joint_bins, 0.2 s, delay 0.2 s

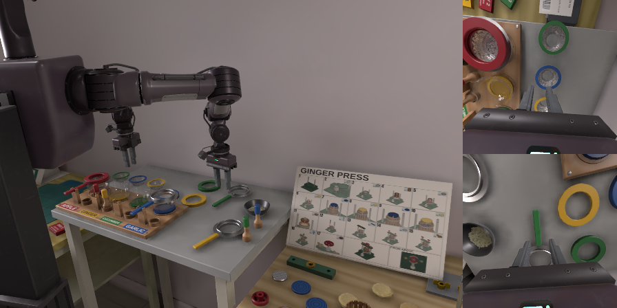R joints 85 65 -111 90 -64 -2 -40, 457 -392 69, 0 0 -100, 42 91 0, 37. L joints 94 8 -117 72 -65 11 48, 536 34 113, 0 0 -100, 95 -30 0, 24. Torso joints 915. Base. Camera -748 -776 636, 91 26 -33, 25 -97 -7

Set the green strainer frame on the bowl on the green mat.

127 127 128 127 129 128 128 86 128 128 128 128 128 128 128 56 128 128 128 128
